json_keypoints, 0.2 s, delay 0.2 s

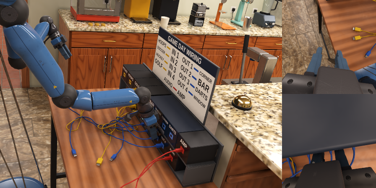R 662 -248 872, 38 0 -93, 0 -100 0, 28. L 384 439 992, 52 -29 -81, -46 -89 2, 34. Base. Camera 79 -1300 1662, 38 81 -44, 92 -36 14
{"right": {"points": [616.6, -248.3, 983.3, 661.8, -224.2, 872.1, 661.7, -272.1, 872.0]}, "left": {"points": [321.6, 473.9, 1088.4, 371.3, 415.5, 992.3, 395.8, 463.4, 991.0]}, "base": [0.0, 0.0, 0.000]}

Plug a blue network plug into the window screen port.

{"right": {"points": [598.9, -243.6, 1067.3, 645.2, -228.0, 955.1, 636.3, -274.9, 955.1]}, "left": {"points": [320.9, 473.9, 1088.4, 370.7, 415.5, 992.3, 395.2, 463.4, 991.0]}, "base": [0.0, -0.1, 0.000]}
